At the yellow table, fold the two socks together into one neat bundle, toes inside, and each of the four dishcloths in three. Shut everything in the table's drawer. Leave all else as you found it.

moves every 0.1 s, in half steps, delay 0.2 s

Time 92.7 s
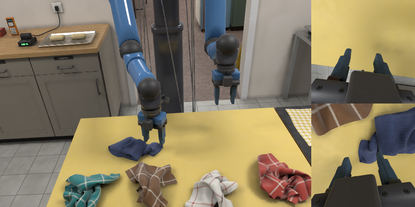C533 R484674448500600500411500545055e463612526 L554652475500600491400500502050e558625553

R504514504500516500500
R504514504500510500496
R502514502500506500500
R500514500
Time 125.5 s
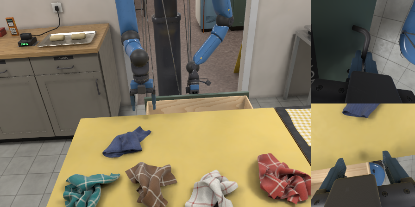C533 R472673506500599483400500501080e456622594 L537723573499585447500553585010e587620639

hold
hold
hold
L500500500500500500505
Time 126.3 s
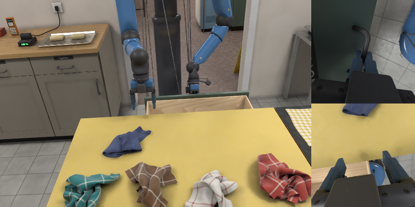C533 R472673506500598483400500501080e456623594 L537723574499585447499553585023e587620639

hold
L500498500500500500511
hold
L500500500
hold
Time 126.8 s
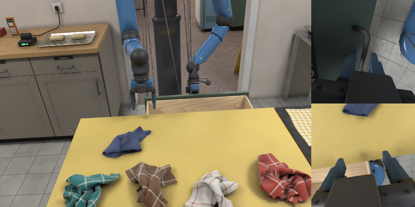C533 R472673506500598483400500501080e456623594 L537723574499585447500553585034e587620639

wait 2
R500500498 L500494506
L500488512
R500498494 L500482518
R500498490 L500480518
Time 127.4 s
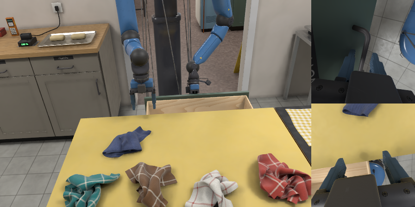C533 R472673506500598483400500501080e456622594 L537722575499585447499553585034e589620639

R500500488 L500486512
R500500490
R500500494
hold
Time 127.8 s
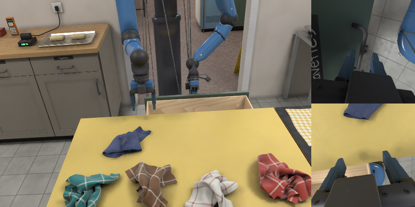C533 R472673504500598483400500501080e457622592 L537719578499585447500553585034e593618637

hold
hold
hold
R500500494 L504490500506500500500
R498500490 L504478500514500500500
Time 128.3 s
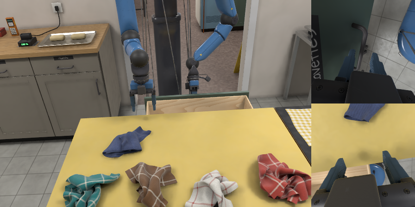C533 R472673503500598483400500501080e457622592 L537719578499585447500553585034e593618637

R498500486 L506468500520498500500
R500500482 L508460500524498500500
R500498480 L510456500524498500500
R498500478 L512454500522496500500
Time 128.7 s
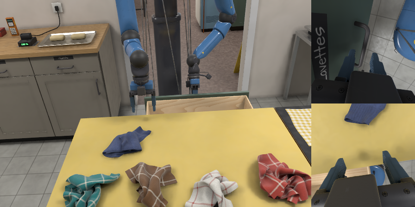C533 R472673501500598483400500501080e457621590 L538715578499589455499545589034e591617644

R498502478498504500500 L514452498520490502500
R500502478498510500500 L518450498520484504500
R500502476498514500500 L522450498520478504500
R500502476496516500500 L524450498518474506500
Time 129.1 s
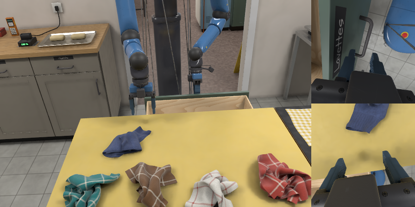C533 R472674496500598482400500503080e458619584 L541703577500596473493527596034e581616656

R498502476496516500500 L524450498514470506500
R498504478498516500500 L524452498512468504500
R498504478498516500500 L524456496510468504500
R500502480498514500500 L524460494508470502500
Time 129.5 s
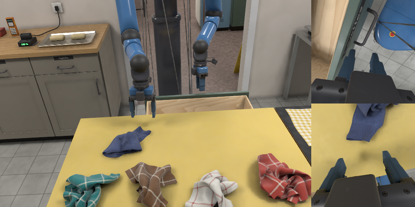C533 R472674490497598480401500515080e459617580 L547692577500599485472514595034e572616659

R498502482498512500500 L524462492504470502500
R498502480500512500500 L524464488502470502500
R496504480500512502500 L524464484504470502500
R496504480500510502500 L524464480504470502500
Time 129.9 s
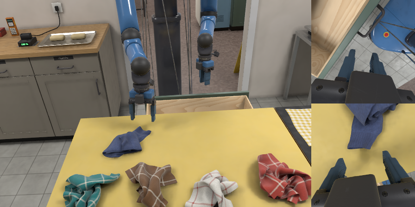C533 R471675486495598480403501524080e459615577 L551684576500599490453509588034e567617660

R498504484500510502500 L524468476502470502500
R498502484500510502500 L522470476502470502500
R498504486500508500500 L522472474502470502500
R498504488500508500500 L522476472500470502500
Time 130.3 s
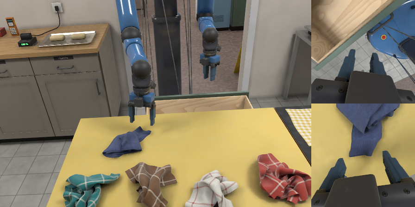C533 R471676482492598481405499533080e460612572 L557676572500600492433506574034e561619656

R498504494500506500500 L520482470500470502500
R500504496500504500500 L520486468500470502500
R500504496500504500500 L520488466500470502500
R500504498500504498500 L520488462500470502500
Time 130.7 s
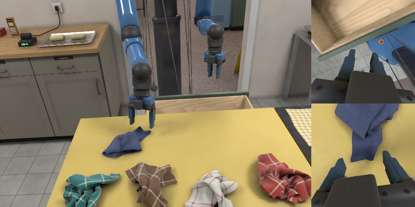C533 R470677480491598481408499538080e461609569 L562671564499600493416504554034e557622647

R500504500500504498500 L520490456498470502500
R500506500500504500500 L520490452496470502500
R500506500 L518492448496472502500
R500506500498502500500 L518492444496472502500
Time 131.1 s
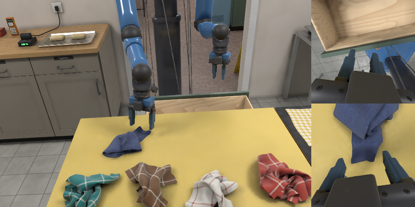C533 R470678479491598482409499541080e461609568 L566668555499600492406502533034e557625637

R500506500 L518494442496470502500
R500506500500502500500 L516496442494470502500
R500504500 L512498454494478502500
R500502500 L508498468496486502500
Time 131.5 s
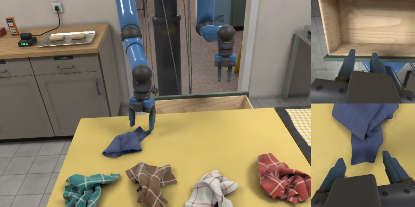C533 R470680479491598481410500543080e461609568 L570667543500599488401501511034e558626625

L504498484498492500500
hold
hold
hold
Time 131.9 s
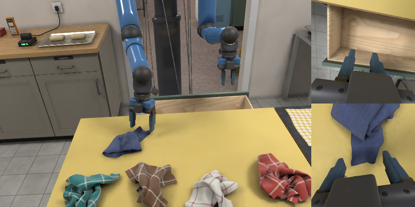C533 R470680479491598481410500543080e461609567 L572667536500599486400500501034e559627622

hold
hold
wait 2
R500506500
R500512500
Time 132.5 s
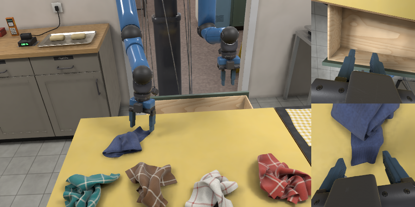C533 R470680479491598481410500543080e461609567 L572667537500599486400500501034e559627622

R502514500
R502514498
R502514498
R502512498
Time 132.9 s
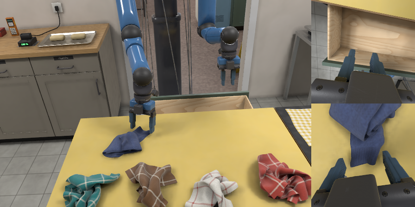C533 R470683479491598481410500543080e461608567 L572667537500599486400500501034e559627622

R502508500
hold
R500500500
hold
